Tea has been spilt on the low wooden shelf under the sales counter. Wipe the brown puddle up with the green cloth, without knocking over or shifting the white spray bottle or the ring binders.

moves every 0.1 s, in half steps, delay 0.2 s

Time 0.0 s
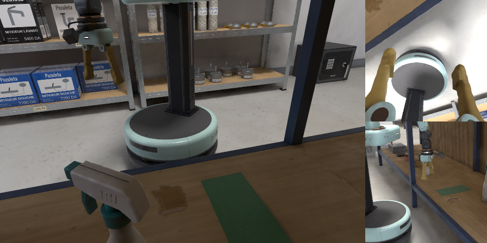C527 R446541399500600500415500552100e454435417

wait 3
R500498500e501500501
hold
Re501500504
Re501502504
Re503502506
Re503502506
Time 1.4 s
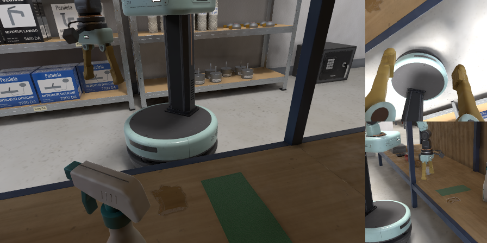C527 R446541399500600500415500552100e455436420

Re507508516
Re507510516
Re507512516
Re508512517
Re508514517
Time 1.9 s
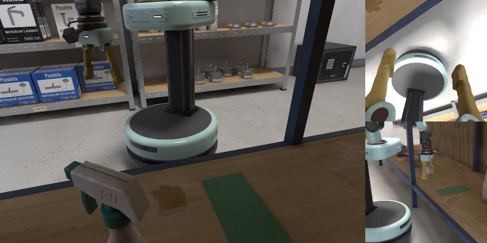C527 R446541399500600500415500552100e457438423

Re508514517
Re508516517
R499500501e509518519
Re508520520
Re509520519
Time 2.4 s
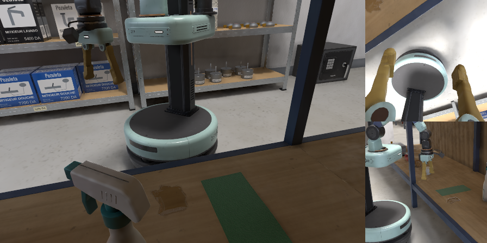C527 R446541399500600500415500552100e459442428

Re509522519
Re509524519
Re509526519
Re509526519
R500502500e508528517
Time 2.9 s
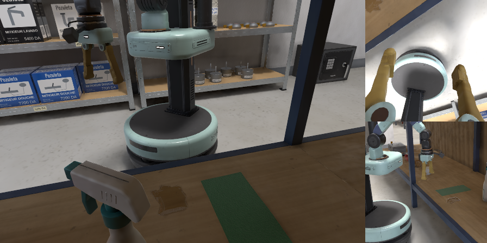C527 R446541399500600500415500552100e461447434

Re508528517
Re508530517
Re508528514
Re505524512
Re504520507
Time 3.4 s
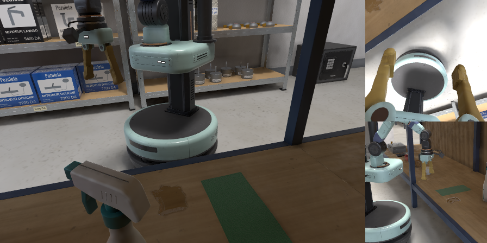C527 R446541399500600500415500552100e464455439

R500502500e504518507
Re503514506
Re501512504
R500502500
Re501508501
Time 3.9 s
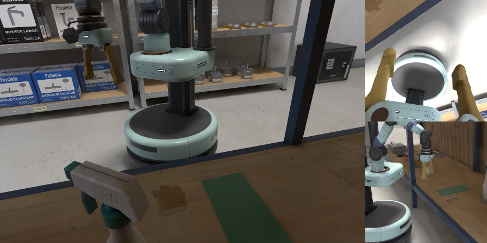C527 R446541399500600500415500552100e465460441

hold
hold
hold
hold
R513512491497494503500
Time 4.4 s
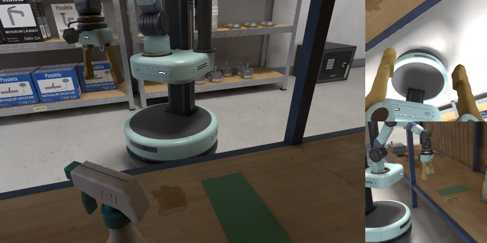C527 R446541399500600500415500552100e465462442

R528522477491486505495
R545534463484476507500
R557544452479470506491
R567550446476466506500
R573552446474464505496
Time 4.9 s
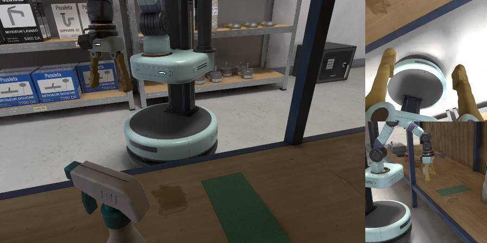C527 R453547393497600492409500541097e467462440

R577552447474466502500
R580552450474468502497
R582550453473468500500
R584550458475468499497
R588550462476470498500
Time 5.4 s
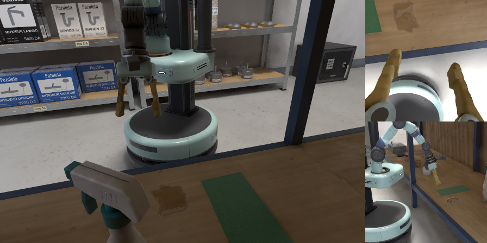C527 R473561379498595469401501511084e474466433

R593548465476470498497
R596548468477472496500
R597546472477472496497
R596546474479472495500
R591548475479474495500
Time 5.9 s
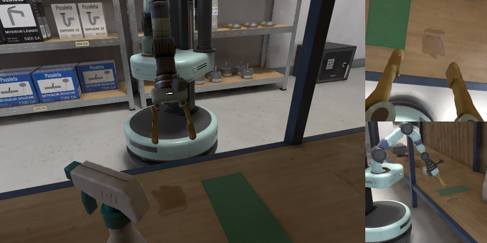C527 R496574369509587451401502484075e484477423

R584548476480478494500
R579548476483480494497
R572550477485482495500
R562548478486486494500
R544540483490490495500
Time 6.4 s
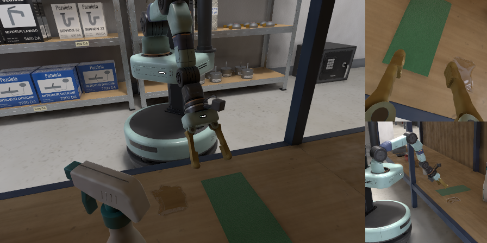C527 R518587362523577441407500464072e496493418

R530528488493492496500
R516516493
hold
R500500500
hold
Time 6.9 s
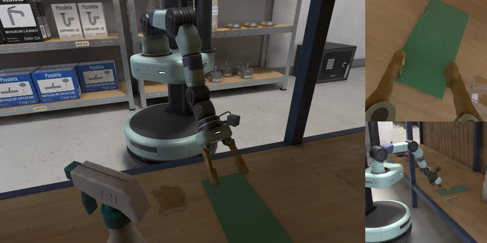C527 R528595359530572437410500457072e500507417

R500502500
R499514496
R497526491
R496532490500502500500
R496528490500502500486
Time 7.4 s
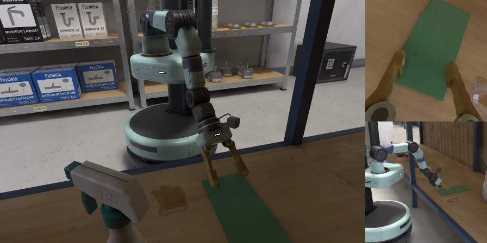C527 R527597358530572437410500457072e500508417

R496516496
R494510500501502501490
R494510500500502503490
R496510501500502503490
R496512501503500503490
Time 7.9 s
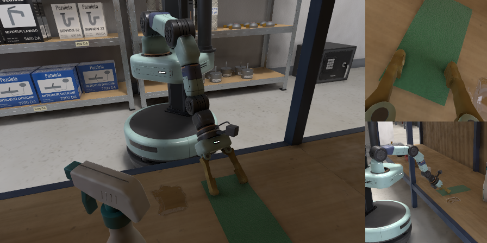C527 R527601357530571436409501458067e499514416

R496512501503500503490
R496512501500500503490
R496512501500502503490
R493512501503502503490
R496512501503500503490
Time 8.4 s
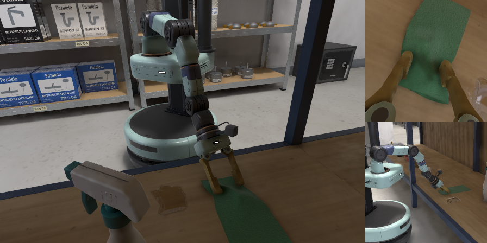C527 R526600356530571436409501459051e499514416

R496512501501500504490
R496512501501500504490
R497512503503500503490
R497512503501500501490
R497512503501500501490
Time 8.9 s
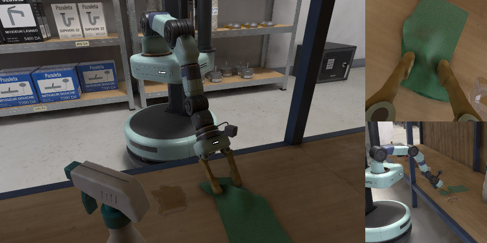C527 R526600356529571436409501459041e499514416

R497512503503500503490
R497512503501500504490
R497512503501500504490
R497510503501500501490
R497510503501500501490
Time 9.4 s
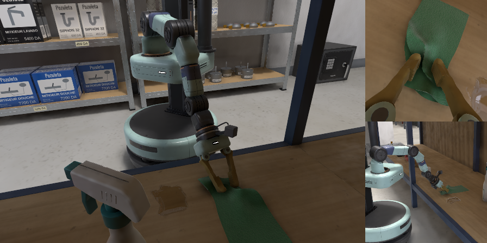C527 R526601356529571436409501459021e499514416

R497510503503500503490
hold
R497510503501500501490
R497510503501500501494
R497510503501500501494
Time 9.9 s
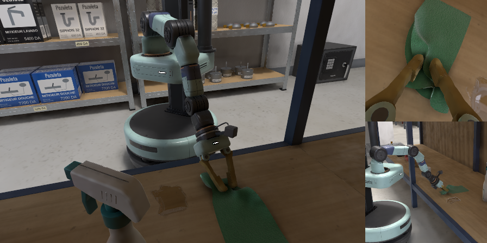C527 R526601356529571436409501459013e499514416

R497510503501500501494
hold
R498510504503500503495
hold
hold
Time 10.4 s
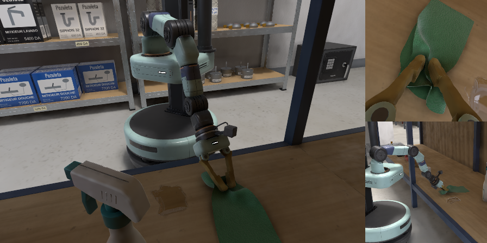C527 R525601356529571436409500459007e498514416

hold
hold
hold
hold
hold
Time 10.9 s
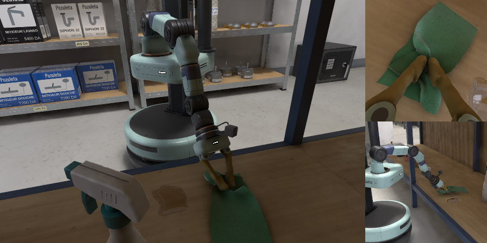C527 R525600356528571436409499459002e499514416

R500514506503500500500
hold
hold
hold
R497514506503502500500
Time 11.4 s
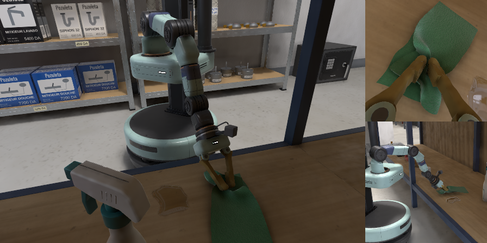C527 R526600356529571435409499459002e499514416

R477512502503506500500
R455512496504510502500
R435512489504516502500
R425510487503518500500
R421510489503520500500
